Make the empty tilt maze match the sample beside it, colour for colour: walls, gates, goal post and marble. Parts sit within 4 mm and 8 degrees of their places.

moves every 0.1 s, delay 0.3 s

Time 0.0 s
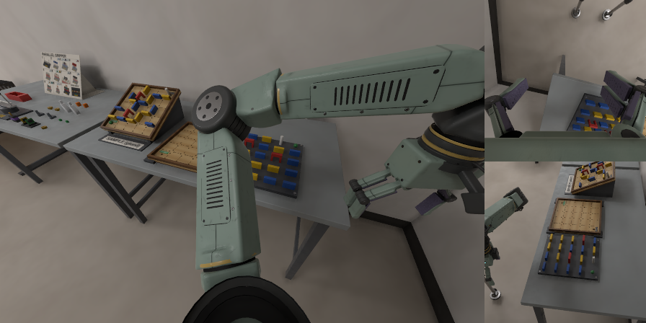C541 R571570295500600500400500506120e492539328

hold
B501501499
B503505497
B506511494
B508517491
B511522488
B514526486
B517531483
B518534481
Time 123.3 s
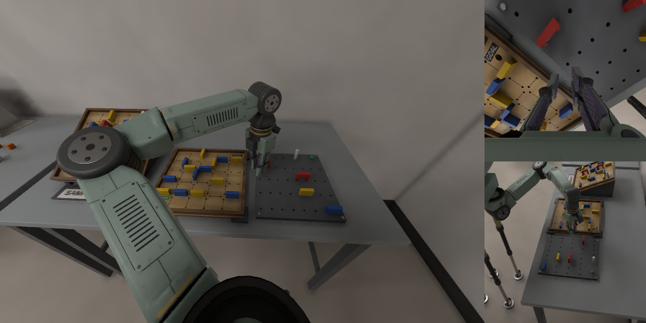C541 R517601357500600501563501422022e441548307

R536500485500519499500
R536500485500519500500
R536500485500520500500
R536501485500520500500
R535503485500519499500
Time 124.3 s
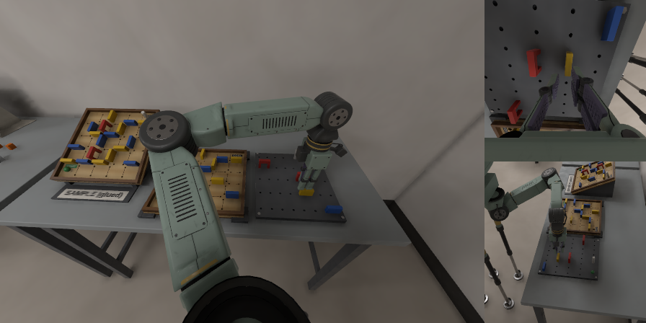C541 R554603341500600500500500400022e464549324

hold
hold
R500506501
R500513501
R500514500
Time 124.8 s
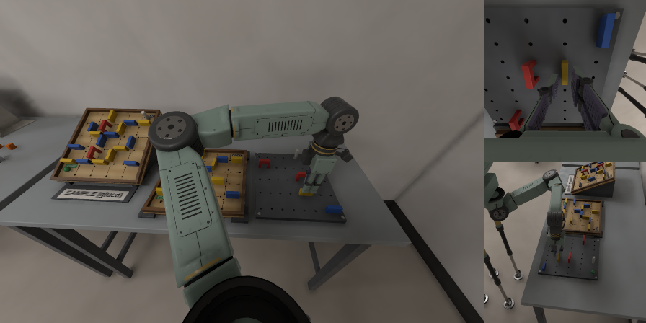C541 R556605340501600500494500400022e467551326

R500511499
R500506500
R500504500
hold
hold
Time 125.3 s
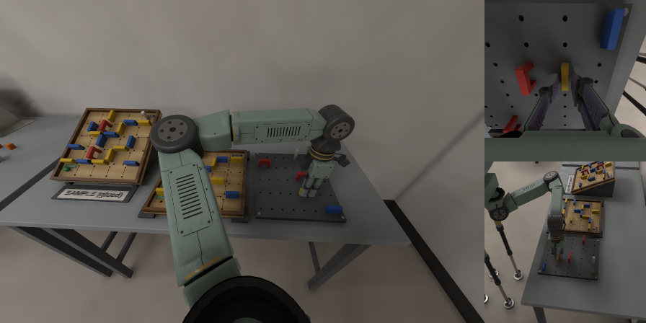C541 R556610340501600500494500400022e467553326

R500500500500500500478
hold
hold
hold
hold
hold
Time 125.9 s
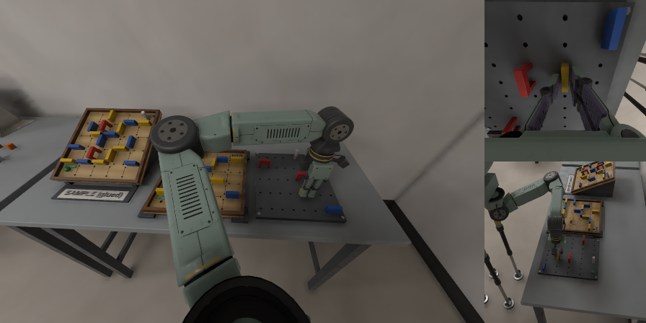C541 R556611340501600500494500400016e467553327

R500499500
R500493500
R499485500
R495477501500496500500
R489473501500490500500e492490493
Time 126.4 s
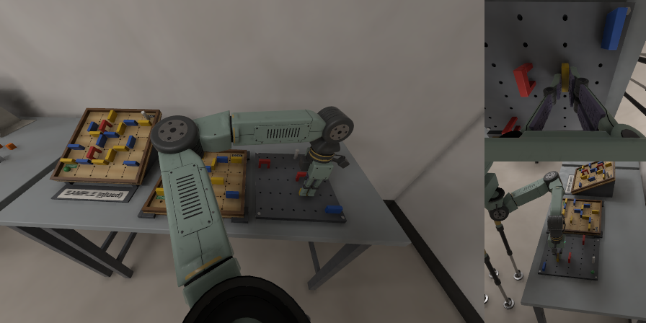C541 R556611340501600500494500400011e467553326

R477476501500485501500
R467482502500482501500
R461490503500481500500
R460496503500481500500
R459499502500481500500
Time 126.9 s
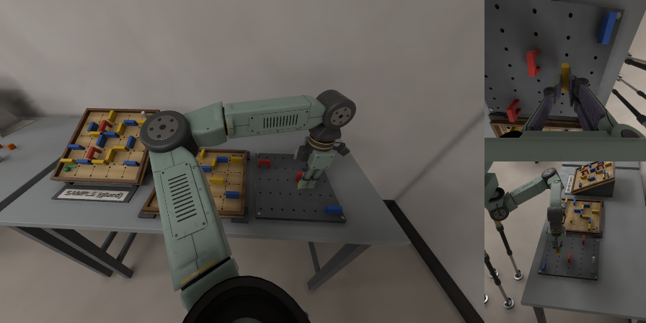C541 R552600341501600500507500400011e463549323

R459500502500480501500
R459500502499480501500
R459500503499480500500
R459500503500481500500
R459500502500481501500
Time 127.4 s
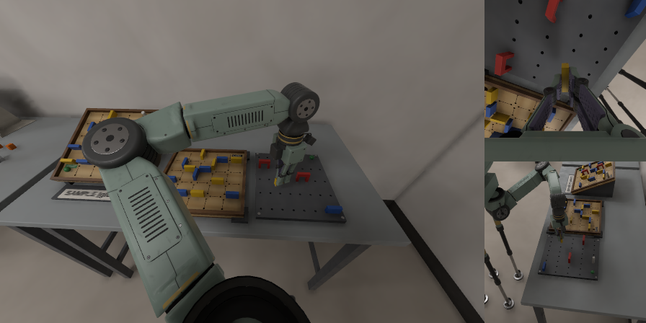C541 R531597342501600501540500408011e446547311

R459500502500480501500
R460500503500480500500
R459500503500481500500
R459500503500481500500
R458500502500480501500
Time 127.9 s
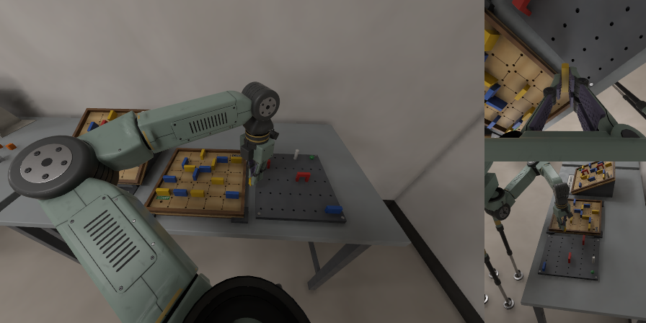C541 R509597343500600500570500428011e433547296

R459500502499481501500
R460501503500481501500
R460503503500480500500
R464507502500480500500
R470511502500482500500
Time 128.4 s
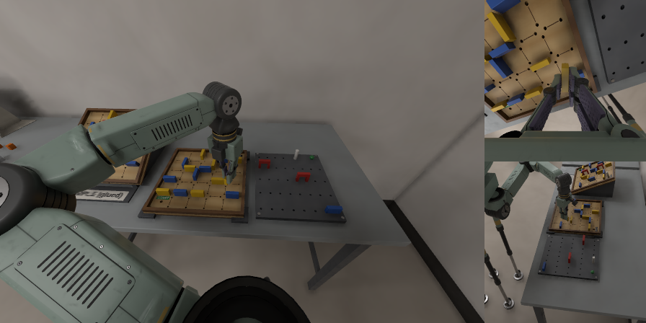C541 R488597345500600500590500457011e424547281

R482513501500485501500
R493513500500489501500
R499509500
hold
hold
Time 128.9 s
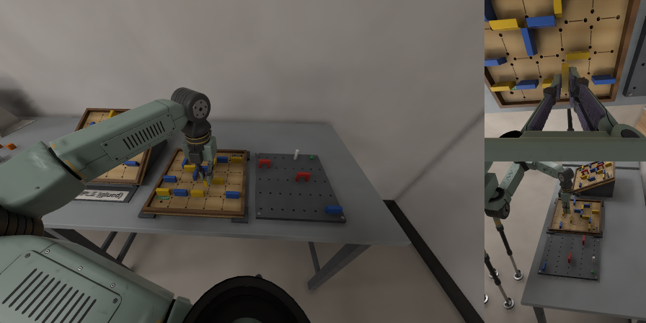C541 R471601346500600500599500489011e420548272

hold
R500507500
R500514500500499499500
R500516500
R500512500500500500500
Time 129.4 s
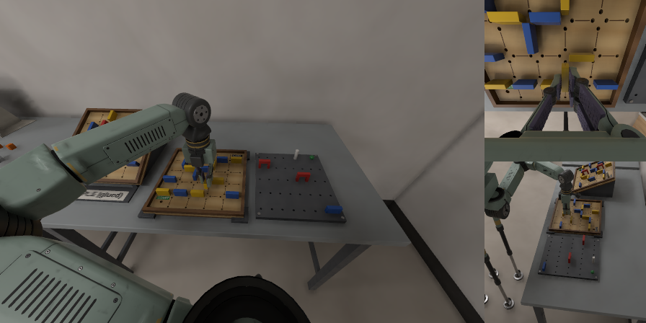C541 R471604346500600500600500494011e420548271

R500509500
R500508500
R500506500
hold
hold
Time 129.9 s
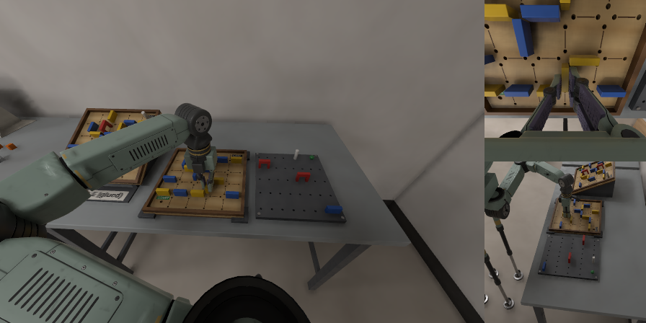C541 R471611346500600500600500494011e419551272

R500502500500500500511
hold
hold
hold
hold
hold
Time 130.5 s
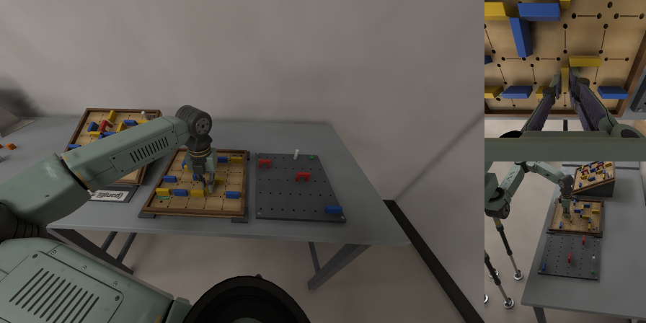C541 R471612346500600500600500494016e419552272

R500495500
R500487500
R506480498500502500500
R517477496500507500500
R529482494500512500500
R539489492500517500500
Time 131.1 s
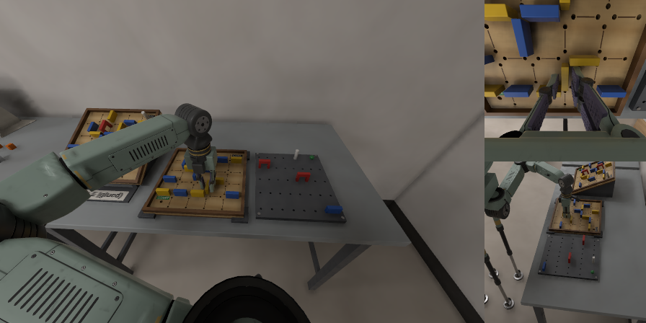C541 R471609346500600501600500494022e419551271

R543496491499519500500
R545499490499520500500
R544500490500519500500
R545500490500520500500
R545500490500520499500
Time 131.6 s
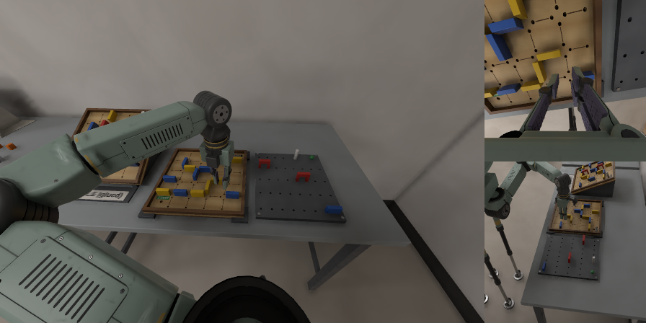C541 R487602343500600500596500472022e423547278

R544500491500519499500
R545500490500519499500
R545500490500520500500
R545500491500520500500e525502533
R544500491500519499500
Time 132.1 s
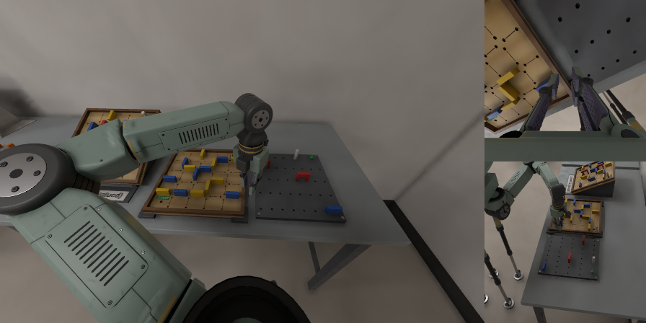C541 R510602337500600500580500440022e431546293

R545500491500519499500
R545500490500520499500
R545500490500520500500
R544500491500519500500
R544500491500519499500
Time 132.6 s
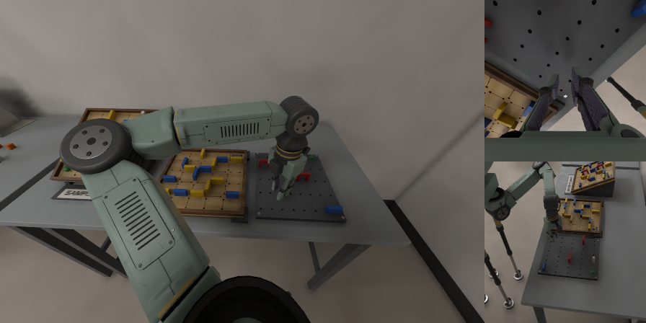C541 R533601332500600500555500416022e445545309

R545500490500520499500
R544501490500519500500
R545503490500520500500
R539506491500518499500
R528509494500513499500
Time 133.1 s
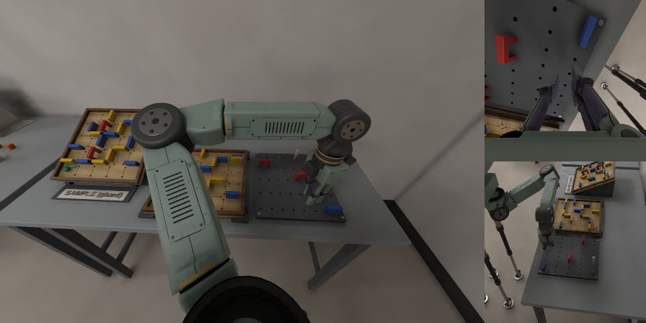C541 R556602327500600500522500402022e466544323

R516508497500508499500
hold
hold
R500500500
hold
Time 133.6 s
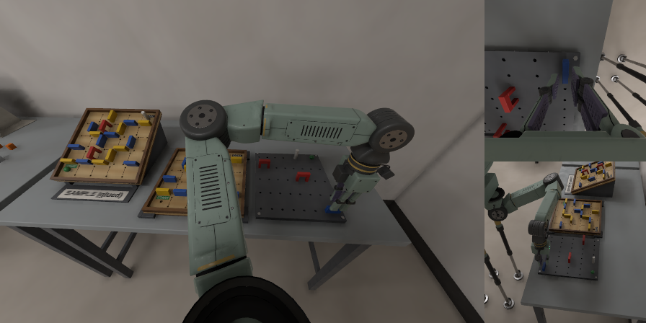C541 R573605323500600500495500400022e483546330

R500504500
R499510500
R499514500
R500512500
R500509500
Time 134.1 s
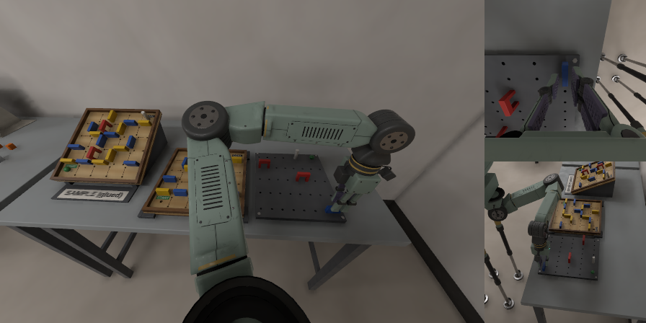C541 R574605323500600500494500400022e483547330

R500505500
hold
hold
R500500500500500500478
hold
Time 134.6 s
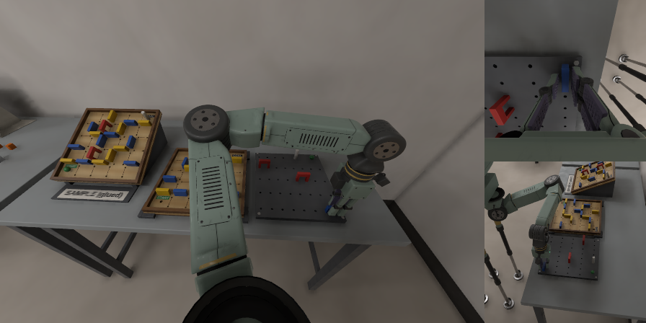C541 R574611323500600500494500400022e483549331

hold
hold
hold
hold
R500499500
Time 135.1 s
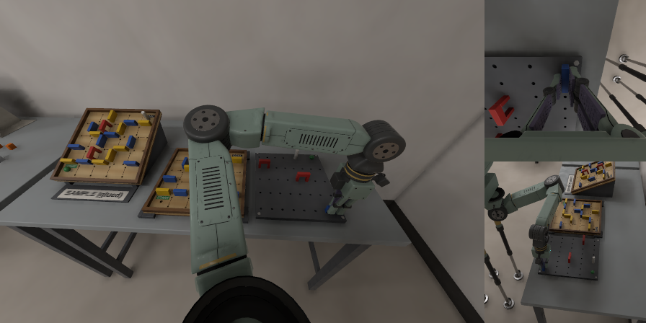C541 R574611323500600500494500400011e483549331

R500493500
R499485500500499500500
R495477502500495500500
R489473505500490500500
R478476510500486500500
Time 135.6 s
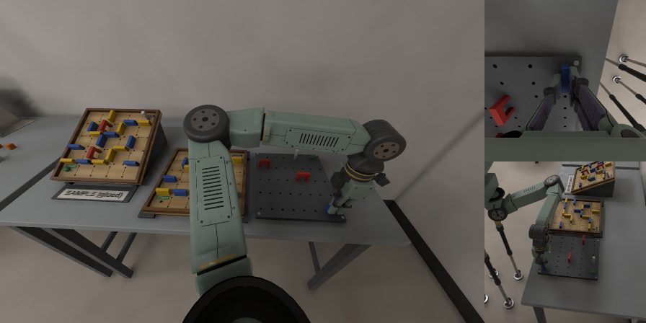C541 R574610323500600500494500400011e483549330

R467482514500483500500e470502491
R461490517500481500500e465514493
R458496518500480501500e463513490
R458500518500480501500e464506485
R458500518500480501500e464501481
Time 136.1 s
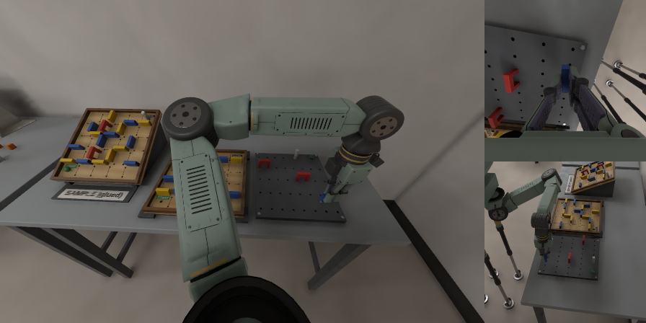C541 R565598327501600500513500401011e474545326

R458500518500481501500
R458500518500481501500
R457500518500480500500
R458500518500480500500
R458500518500481500500
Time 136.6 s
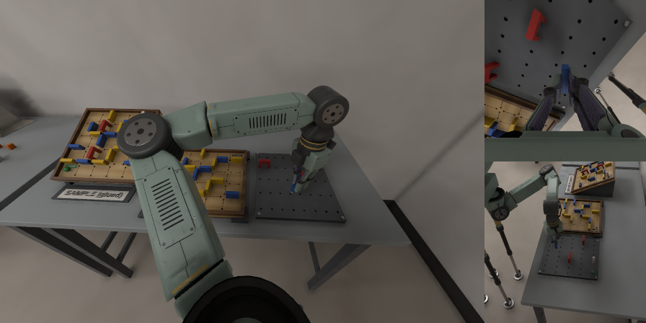C541 R543597336501600500547500412011e455548318

R458500518500481501500
R458500518500480501500
R458500518500480501500
R459500518500481500500
R458501518500481500500
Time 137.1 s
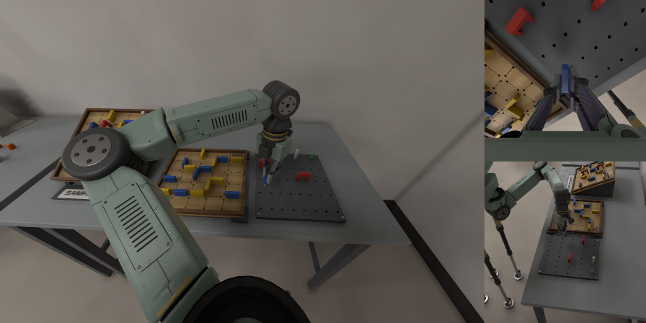C541 R521597346501600500575500434011e440549306

R458502518500481500500
R459503517500481501500
R465506515501481501500
R472510512501481501500
R483513507500484500500
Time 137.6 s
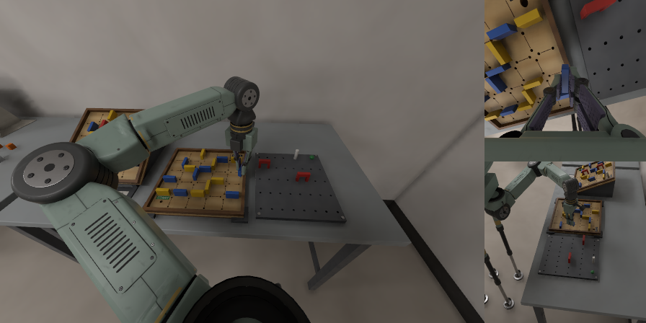C541 R499598355501600500593499464011e432550296

R493514503500489500500
R499510501
R501504500500498500500
hold
hold
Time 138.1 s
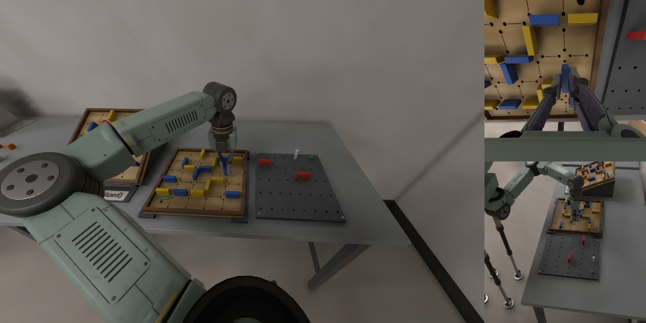C541 R487603361500600500600500493011e429551292

R500506500
R500513499
R500515499
R500512500
R500509500
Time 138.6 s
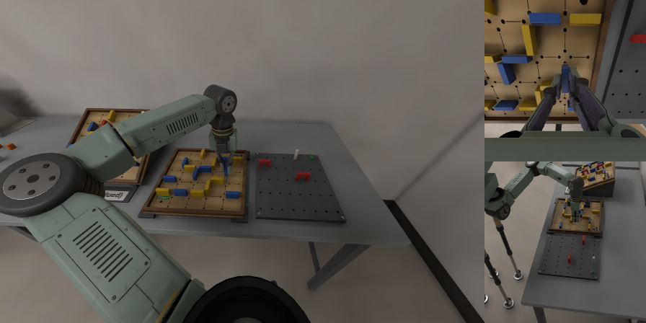C541 R487605361500600500600500495011e428552292

R500508500
R500506500
hold
hold
R500501500500500500511
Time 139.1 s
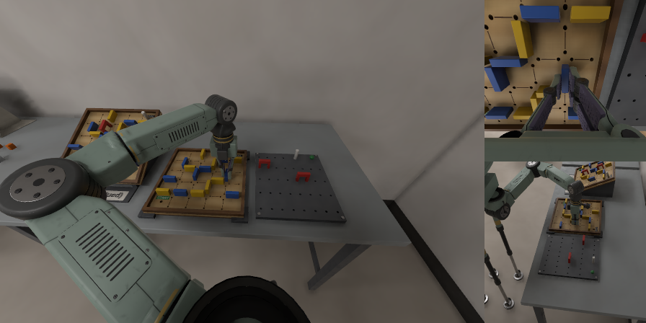C541 R487611360500600500600500494011e428554292

hold
hold
hold
hold
hold
